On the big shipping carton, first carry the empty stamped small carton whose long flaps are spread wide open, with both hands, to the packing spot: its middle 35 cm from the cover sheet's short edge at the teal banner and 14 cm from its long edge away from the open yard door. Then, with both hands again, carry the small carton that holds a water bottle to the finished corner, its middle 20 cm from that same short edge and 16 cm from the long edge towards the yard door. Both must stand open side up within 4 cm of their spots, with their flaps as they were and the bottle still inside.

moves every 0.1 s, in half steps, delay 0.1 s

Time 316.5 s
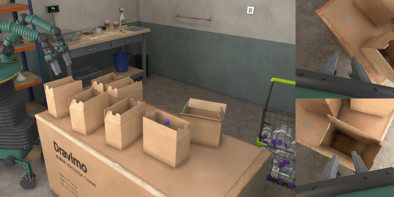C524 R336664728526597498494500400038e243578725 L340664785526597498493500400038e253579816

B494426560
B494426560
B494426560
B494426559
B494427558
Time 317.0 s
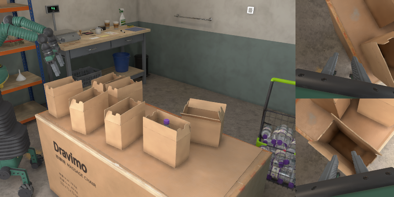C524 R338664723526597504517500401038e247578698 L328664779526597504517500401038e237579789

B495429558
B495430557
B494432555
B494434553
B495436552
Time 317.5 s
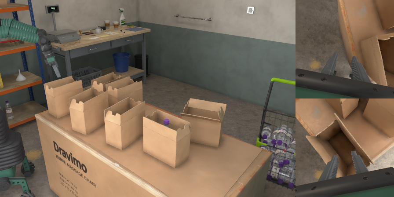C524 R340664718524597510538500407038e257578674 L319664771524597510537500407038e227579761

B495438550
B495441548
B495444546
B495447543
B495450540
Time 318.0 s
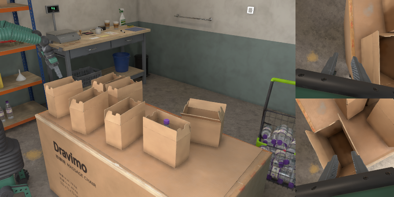C524 R343664715522597514553500415038e270578656 L313664763522597514552500415038e223579736

B495454537
B495457535
B496461532
B497465528
B497470524
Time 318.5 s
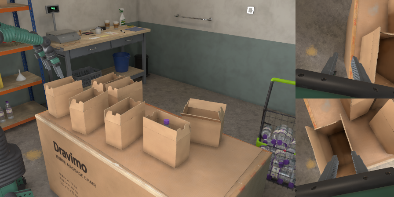C524 R345664712520597517565500424038e281578644 L309664755520597517565500424038e224579716

B497474521
B497478518
B498482515
B498486511
B499491507
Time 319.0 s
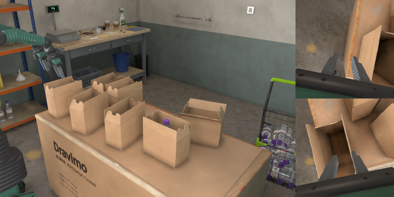C524 R347664711518597518570500429038e288578638 L307664752519597518570500429038e226579706

B499495504
hold
hold
hold
hold
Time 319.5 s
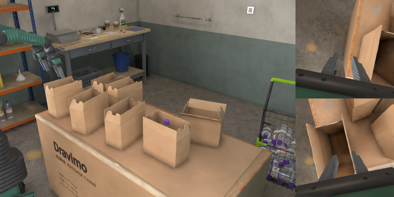C524 R347664711518597518571500429038e289578637 L307664751518597518571500429038e226579704

hold
hold
B500499500
B500496500
B501491500
B501485501
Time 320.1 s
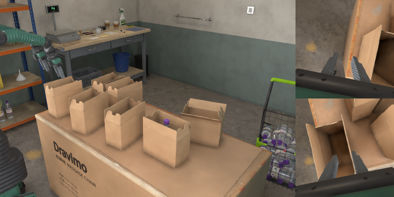C524 R347664711518597518571500429038e290578637 L307664751519597518571500429038e227579703

B501481501
B502477501
B503472501
B503468501
B502464501
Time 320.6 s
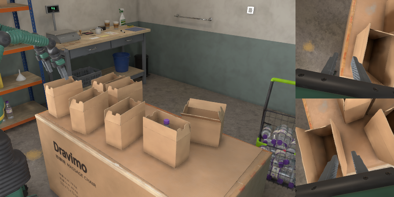C524 R357664703518597518571500430038e299578630 L316664743519597518571500429038e235579696

B503460501
B503456501
B504453502
B504449502
B504445502
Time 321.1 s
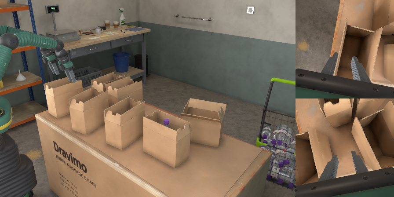C524 R374664688518597518571500430038e316578615 L334664728518597519571500430038e252579681

B504442502
B505440502
B505437502
B505435502
B505433502
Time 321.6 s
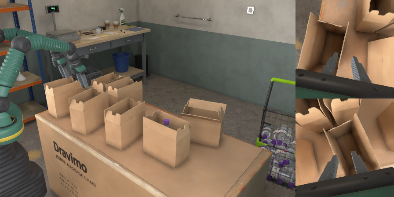C524 R396664670518597519572500431038e340578595 L355664710518597519572500430038e276579661

B506431502
B506429502
B506427502
B505427502
B506426503
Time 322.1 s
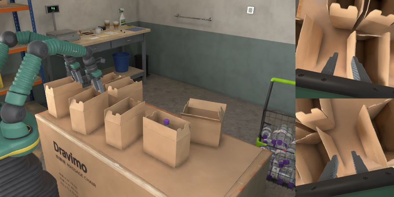C524 R429664645518597519573500431038e370578571 L387664684518597519572500431038e305579636

B506426503
B506426502
B505426502
B506426503
B506427503
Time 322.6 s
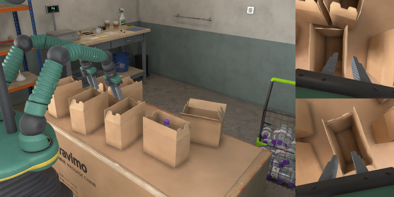C524 R460664620518597519573500432038e401578546 L418664659518597519573500432038e336579611

B506428502
B505429502
B505431502
B505433502
B505435502
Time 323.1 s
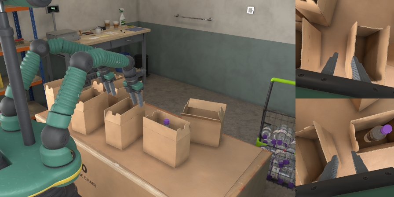C524 R487664599517597519574500432038e432578522 L445664637518597519574500432038e366579586

B505438502
B505441502
B505443502
B504446502
B504450502
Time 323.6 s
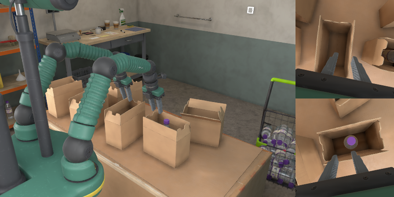C524 R515664577517597519574500433038e459578502 L473664615517597519574500433038e393579566

B503453501
B503457501
B503461501
B503465501
B503469501
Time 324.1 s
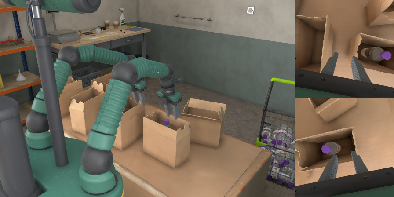C524 R534664563517597520575500433038e479578487 L492664601517597520574500433038e412579550

B502474501
B502478501
B501482501
B501487500
B501492500
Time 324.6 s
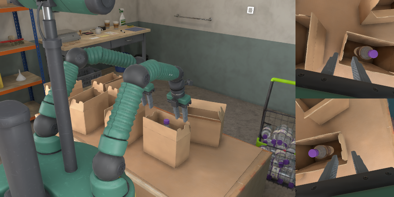C524 R544664556517597520575500434038e490578479 L501664594517597520575500434038e423579542

hold
hold
hold
hold
hold
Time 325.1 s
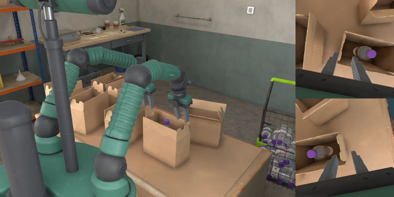C524 R544664555517597519575500434038e491578478 L502664593517597519575500434038e424579541

hold
R499514508 L501514508
R496532518500502500500 L500532520500502500500
R496542522 L500542522
R498540518 L500538518
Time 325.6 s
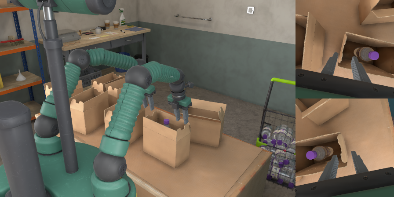C524 R544669558517597519574500433038e492580480 L502669596517597519574500433038e426581543

R497524508 L499522508
hold
hold
hold
hold
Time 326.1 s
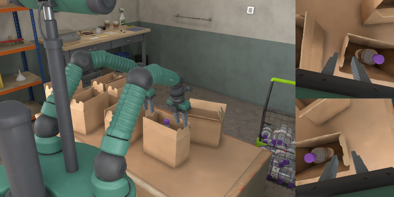C524 R544673559517597519574500433038e493582483 L502673598517597519574500433038e427583545

R502510502 L502512502
R504526504 L504528504
R509550509 L507550509
R515566511 L511564513
R517572510 L511572515
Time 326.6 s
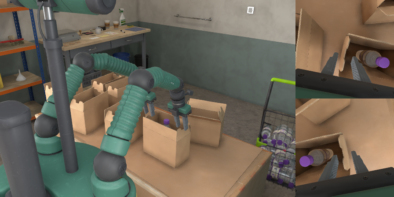C524 R545679561517597519574500433038e495585485 L503679599517597519574500433038e429586547

R517568508 L509568515
R514558505 L507558513
R510546505502500500495 L505546508500500500495
R506532503 L504532504
R502520502 L504520502502500498495
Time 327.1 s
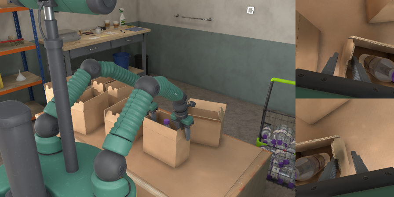C524 R550697563517597519574500433033e500594492 L506697603517597519574500433033e434595552

R500508500500500498495 L502508500502500498495
hold
R498498498500500500495 L496496498500500500495
hold
R500496498500500500495 L498496498500500500495
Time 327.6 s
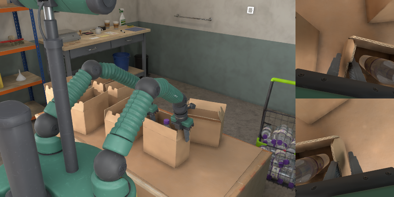C524 R550700564517597519574500433023e500596493 L506699603517597519574500433023e435597553

hold
R498496498500500500495 L500496498500500500495
hold
R498498498502500500496 L498498498500500500496
hold
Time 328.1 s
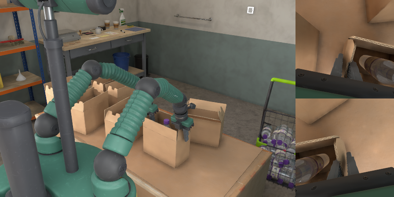C524 R550699564517597519574500433008e500596493 L506699603517597519574500433008e436597553

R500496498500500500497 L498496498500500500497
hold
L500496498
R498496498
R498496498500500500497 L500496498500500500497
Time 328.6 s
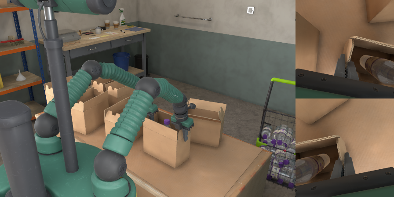C524 R550699564517597519574500433003e500595493 L506699603517597519574500433003e435597553

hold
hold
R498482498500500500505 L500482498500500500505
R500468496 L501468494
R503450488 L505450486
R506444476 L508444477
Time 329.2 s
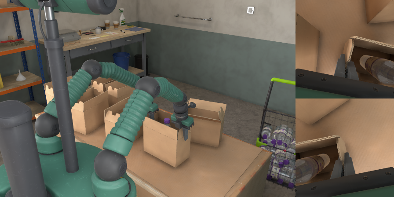C524 R550697564517597519574500433003e500594492 L506697603517597519574500433003e435596552

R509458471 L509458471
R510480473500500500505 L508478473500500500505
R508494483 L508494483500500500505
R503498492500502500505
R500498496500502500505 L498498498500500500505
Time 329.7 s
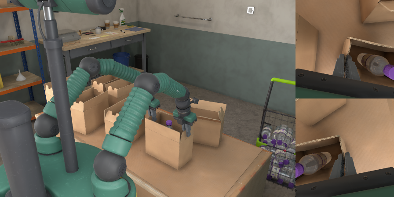C524 R552689559517597520574500433007e500589487 L509689598517597519574500433008e435592548

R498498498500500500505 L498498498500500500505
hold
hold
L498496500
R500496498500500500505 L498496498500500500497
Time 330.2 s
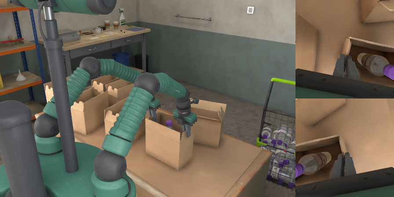C524 R552690559517597520574500433003e500589487 L509689598517597519574500433004e435592548

R500496498500500500515 L498496498500500500514
hold
hold
hold
R500504500 L500504500
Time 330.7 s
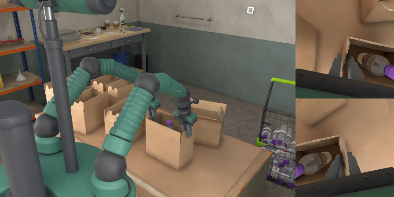C524 R552689559517597520574500433018e500589487 L509689598517597519574500433018e435592548

R502516502 L502516502
R504528504 L502528502
R505536506500498500500 L504536504500498498500
R505536506 L502536504
R504526504 L502526502
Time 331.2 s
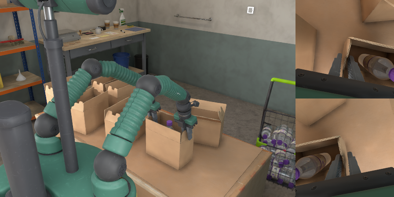C524 R553695560517597519574500433018e501592489 L509695599517597519575500433018e437594550

R502514502 L500514500
L500504498
hold
hold
R498498498500498500495 L498496498500500500495
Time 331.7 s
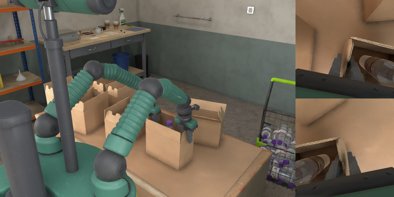C524 R554699561517597519575500433018e503595491 L510699599517597519575500434018e438597551

hold
R498498498500500500495 L498496498500500500496
R498496498500500500496
R498496498500500500497 L498496500500500500497
R500496498500500498497
